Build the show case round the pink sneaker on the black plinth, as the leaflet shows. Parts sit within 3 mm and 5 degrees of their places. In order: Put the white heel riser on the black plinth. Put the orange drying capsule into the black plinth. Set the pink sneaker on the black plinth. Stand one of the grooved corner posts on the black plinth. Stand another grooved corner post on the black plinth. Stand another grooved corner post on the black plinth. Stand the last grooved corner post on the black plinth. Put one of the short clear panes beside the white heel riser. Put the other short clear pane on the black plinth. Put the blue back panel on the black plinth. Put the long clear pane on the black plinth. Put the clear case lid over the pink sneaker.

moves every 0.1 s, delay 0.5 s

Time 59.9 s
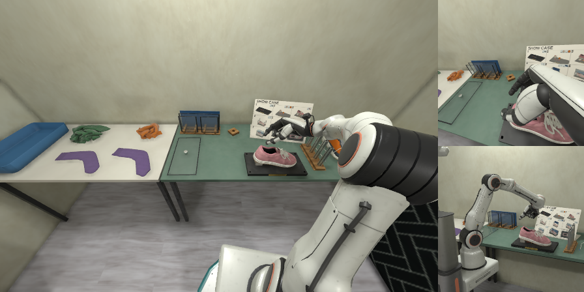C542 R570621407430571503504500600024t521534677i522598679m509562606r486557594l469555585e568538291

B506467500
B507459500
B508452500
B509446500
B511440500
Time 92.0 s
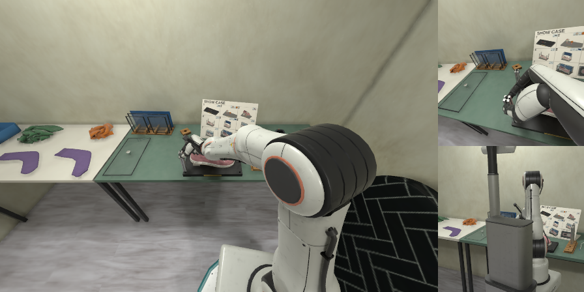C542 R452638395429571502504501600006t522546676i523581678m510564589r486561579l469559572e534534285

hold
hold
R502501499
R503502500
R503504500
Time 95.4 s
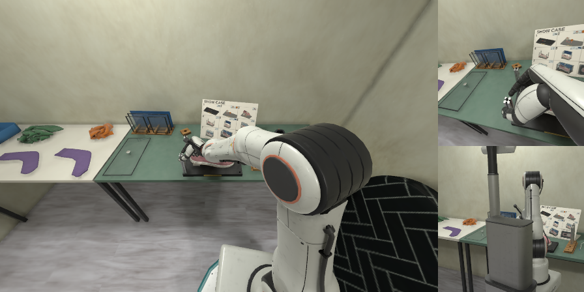C542 R453640394429571502504501600020t522537676i521596678m509561605r486557594l470555585e534534285

R550488518
R551490518501499501500
R552492518
R552493519
R552494519
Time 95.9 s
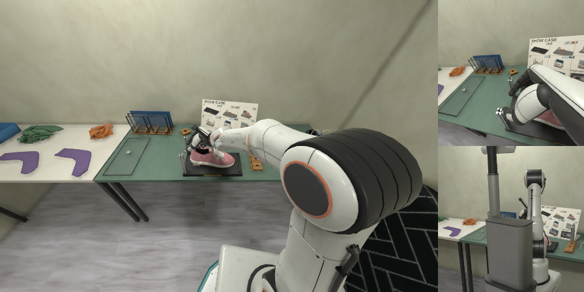C542 R464627399429571502505501600020t522537676i521596678m509561605r486557594l470555585e539532280

R552494519
R552494518
R552495518
R552496519
R552496519
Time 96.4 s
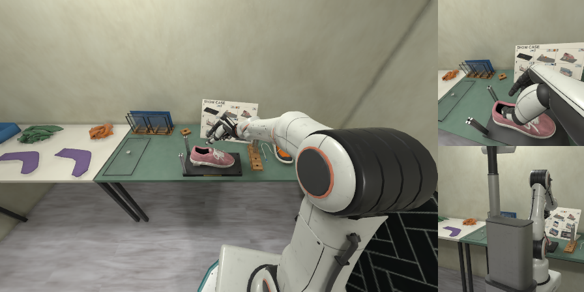C542 R492623409429570502504501600020t522537676i521596678m509561605r486557594l470555585e545532283

R552496519501500500500
R551497518
R552498518
R552499519
R551501519
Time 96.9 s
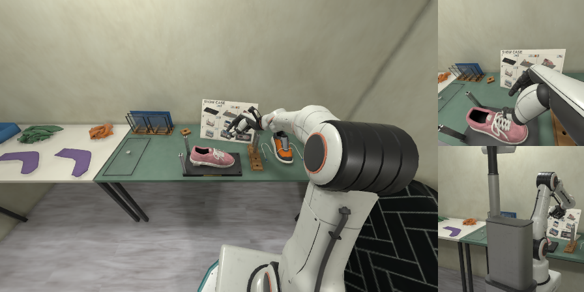C542 R521621420429570502503501600020t522537676i521596678m509561605r486557594l470555585e552535291

R550503518501499499500
R544507515
R536511512
R522516507
R512519504
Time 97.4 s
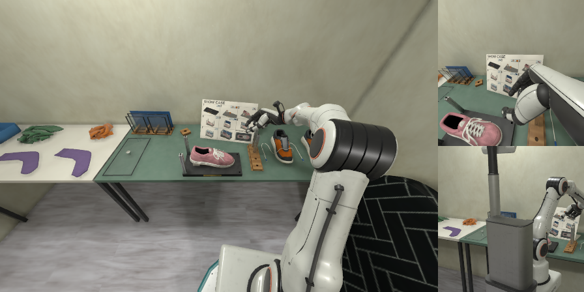C542 R549620430429570502503501600020t522537676i521596678m509561605r486557594l470555585e563543303

R504517501
R500510500
R499504499500501500500
hold
hold
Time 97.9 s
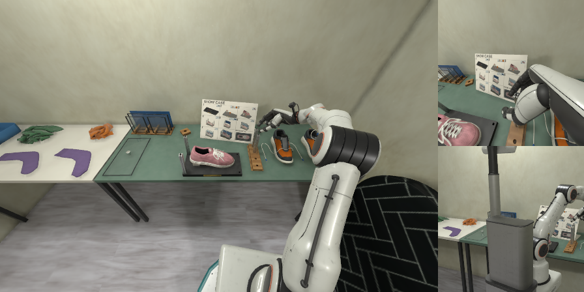C542 R568627437429571501502500600020t522537676i521596678m509561605r486557594l470555585e574554313

hold
hold
hold
R499499499
hold
R499499499
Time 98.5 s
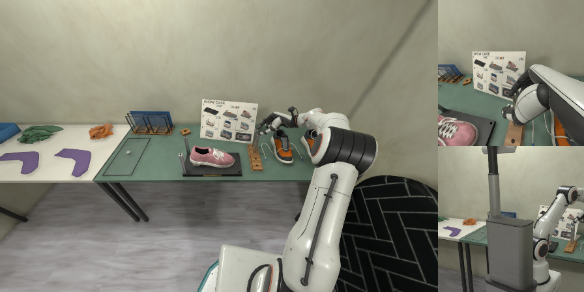C542 R569631438429571502503500600020t522537676i521596678m509561605r486557594l470555585e575556315

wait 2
R499504498
R499510497
R499517497
R499520498
R499520498
R499517499
R500513499
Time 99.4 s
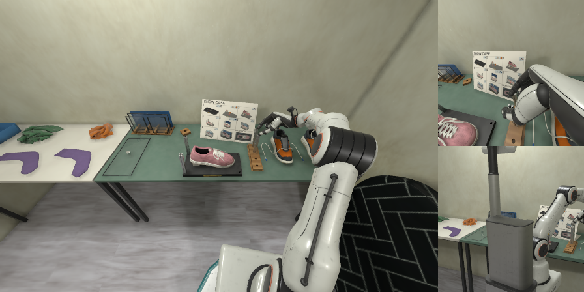C542 R569632437429571502503500600020t522537676i521596678m509561605r486557594l470555585e575556315

R500508499
R500503499
hold
hold
Rt500504500i500494500
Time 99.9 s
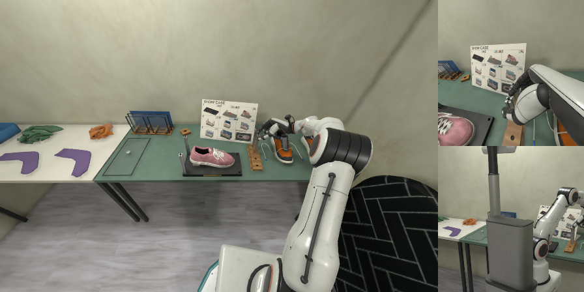C542 R568642437429571502502500600020t522537676i521596678m509561605r486557594l470555585e576559317

hold
Rt499504500i500494500
Rt500503500i501494500
Rt500503500i501494500
Rt500503500i501494499
Rt500504500i500494500
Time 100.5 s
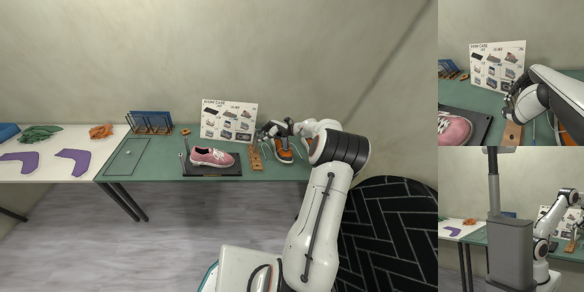C542 R568644437429571502503500600019t522538676i521595678m509561605r486557594l470555585e576559317

Rt500504500i500495500
Rt500502499i500498499
Rt500506498i501494497m500500497r500501497l501500498
Rt501511497i502490496m500499495r500500496l501501496
Rt501512497i502489496m500500495r500500496
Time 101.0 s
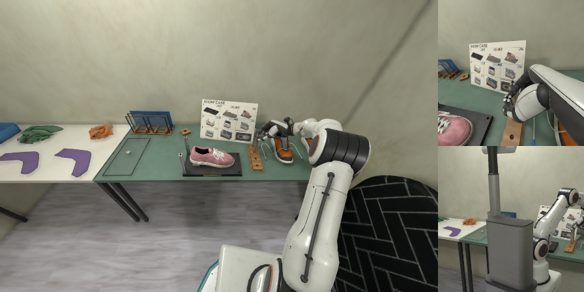C542 R568644437429571502503500600008t522544676i523584678m509562605r486557594l470555585e576559317

Rt501512497m500500495r500500496l501501496
Rm500500495r500500496l501501497
Rm500500496r499500496l500501497
Rm500500496r499501496l500500497
Rm500500496r500501496l500501497
